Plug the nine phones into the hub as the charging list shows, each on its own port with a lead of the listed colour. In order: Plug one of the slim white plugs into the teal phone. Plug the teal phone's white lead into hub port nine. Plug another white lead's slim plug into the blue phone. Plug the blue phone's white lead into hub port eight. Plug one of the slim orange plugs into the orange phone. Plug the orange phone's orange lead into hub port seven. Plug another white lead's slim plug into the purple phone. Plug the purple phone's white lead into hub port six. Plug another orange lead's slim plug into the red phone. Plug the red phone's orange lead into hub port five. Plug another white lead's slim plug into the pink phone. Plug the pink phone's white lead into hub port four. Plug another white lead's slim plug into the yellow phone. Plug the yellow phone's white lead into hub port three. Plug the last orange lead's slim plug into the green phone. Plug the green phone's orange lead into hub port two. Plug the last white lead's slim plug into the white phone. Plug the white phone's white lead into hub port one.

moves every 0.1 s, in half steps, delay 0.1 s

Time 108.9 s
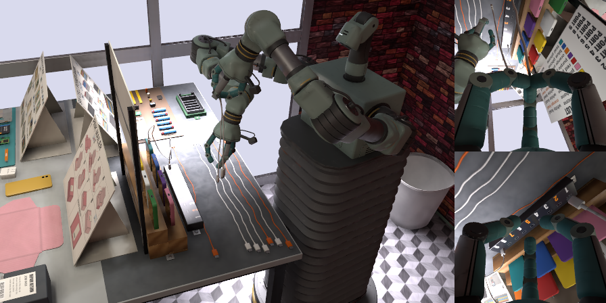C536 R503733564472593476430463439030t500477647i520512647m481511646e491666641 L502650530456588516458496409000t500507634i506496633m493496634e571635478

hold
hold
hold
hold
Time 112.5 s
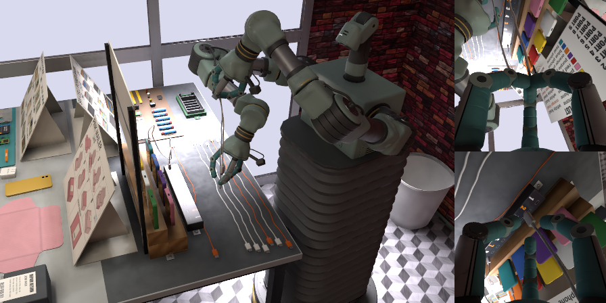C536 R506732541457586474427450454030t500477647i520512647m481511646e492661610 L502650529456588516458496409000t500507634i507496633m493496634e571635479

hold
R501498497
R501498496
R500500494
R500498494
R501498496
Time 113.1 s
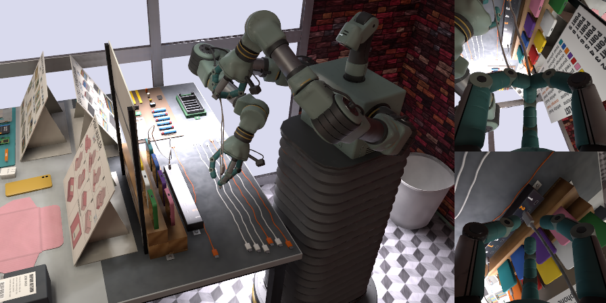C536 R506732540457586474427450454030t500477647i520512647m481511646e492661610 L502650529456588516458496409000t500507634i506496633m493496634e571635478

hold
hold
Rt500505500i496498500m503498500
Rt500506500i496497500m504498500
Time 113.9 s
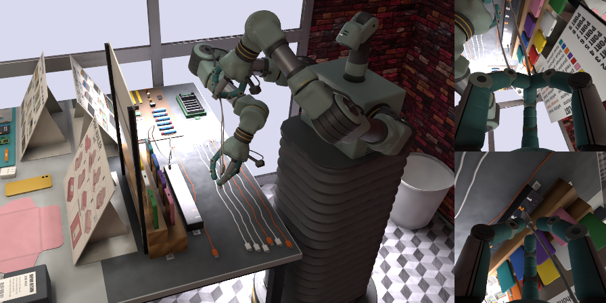C536 R505732539457586474427450454015t500486647i514508647m486508646e492661610 L502650529456588516458496409000t500507634i506496633m493496634e571635478

Rt500506500i495497500m504498500
Rt500506499i495497499m504498500
Rt500506499i495497499m504498500
Rt500505500i495497500m504497500
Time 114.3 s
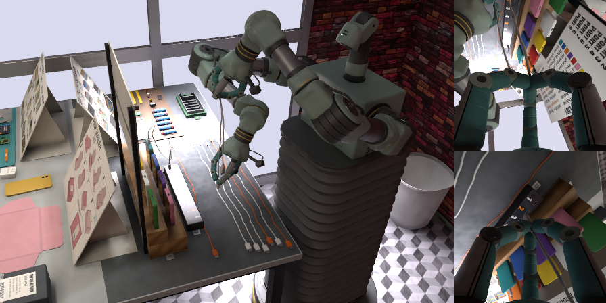C536 R505732540457586474427450454005t500492647i509505647m489506647e492661610 L502650529456588516458496409000t500507634i506496633m493496634e571635478

Rt500501500i498499499m502499499
Rt500505497i493496496m507496496
Rt500506497i492496495m508496496
Ri492496496
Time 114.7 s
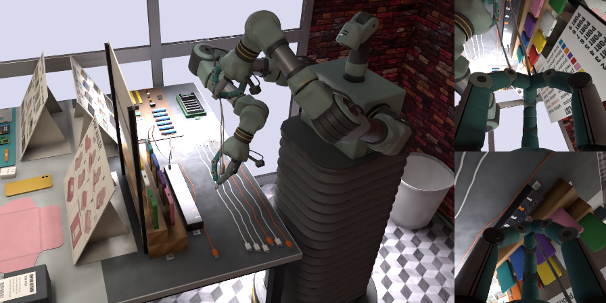C536 R505732540457586474427450454001t500495646i508504647m490505647e492661610 L502650529456588516458496409000t500507634i506496633m493496634e571635478

hold
hold
hold
R498496507500502500500t500507496i489494494m510494494 L501500504502496499500t500491493i489507491m511507491
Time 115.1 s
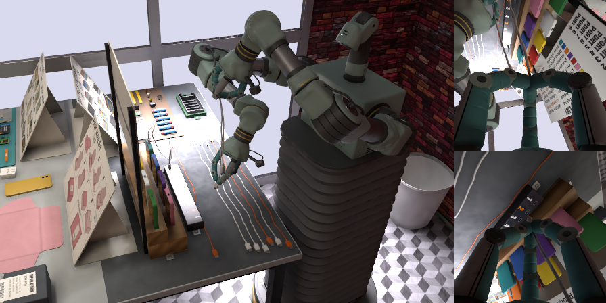C536 R505732540457586474427450454000t500495647i508504647m491505647e492661610 L502650529456588516458496409000t500507634i506496633m493496634e571635478

R490492514499504498500m511494494 L497504505505490496500t500492494i490506492m510506492
R473484529501508496500t500508496i488494494 L493512511510482493500
R457478545502514493500m511494494 L488520514517472488500i491506493m509506493e473524513
R437468566503520489500 L481528519524462484500t500493495i491505493e465532517
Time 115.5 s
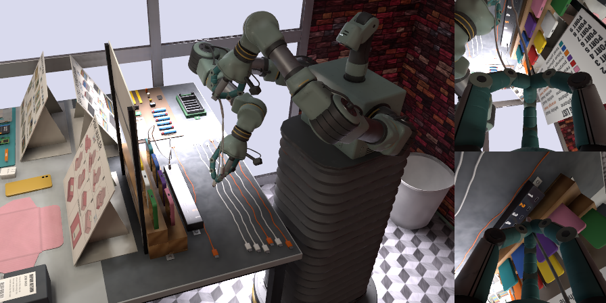C536 R503731542457587475425451456000t500496646i507503647m491505647e491661612 L501651530457589517464500407000t500507634i507496633m493496634e570635479

R418462582504526486500 L475534522528454481500m509505493e460538521
R404454597505530484500 L472538525531448480500i492505494
R395450606507532481500 L471540528533444477500m508505493
R389446610508536479500 L471540528535444477500
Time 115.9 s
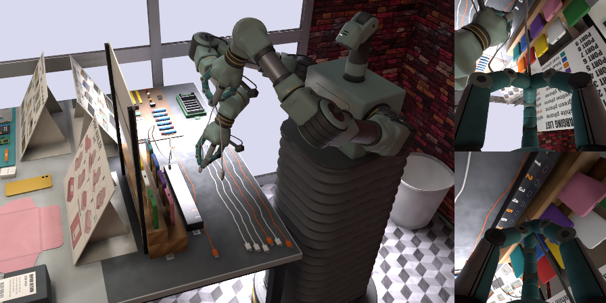C536 R487724557462591484415459467000t500496646i507503647m491506647e492658633 L496658534462590521493520402000t500507634i507496634m493496634e563642483

R386444604508538479500 L472542525535444477500
R380440579508538479500 L472542523535444477500
R376442545506536479500 L472542523533444479500
R384456502507532483500 L472542523533444479500m508505494
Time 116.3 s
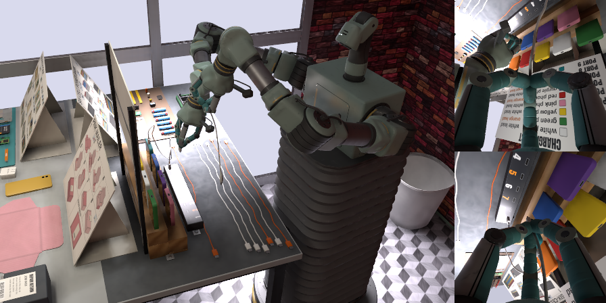C536 R471717571470595493406469482000t500496646i507502647m491506647e494655644 L492664538466590526522535409000t500507634i507496634m494496634e559647485

R399478471506526486500 L473542521533444479500
R421514462 L477536520531450480500
R442542468501510497500 L480530517528456483500
R466550483 L486522515519468488500
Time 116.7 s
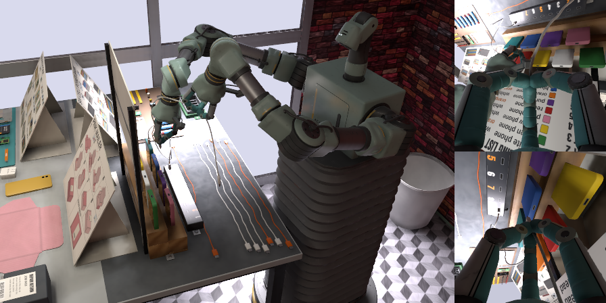C536 R454716567478598500403478494000t500496646i507502647m491506647e492656633 L487671542468589533554546429000t500507634i507496634m494495634e554656488

R485542492 L491514513514478491500
Re493528490 L499506509
R501510497
hold
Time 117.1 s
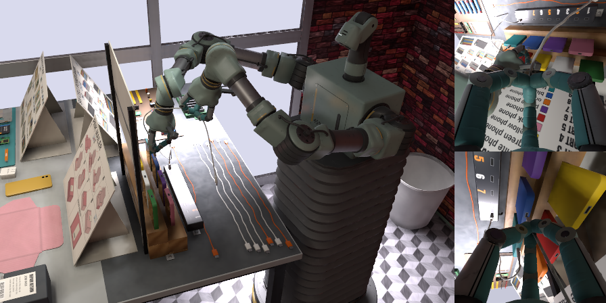C536 R451722566477597500403477496000t500496646i507502647m491506647e491660632 L485673544468588535562547437000t500507634i507496634m494495634e553659489

L503498497500498500500
hold
hold
hold
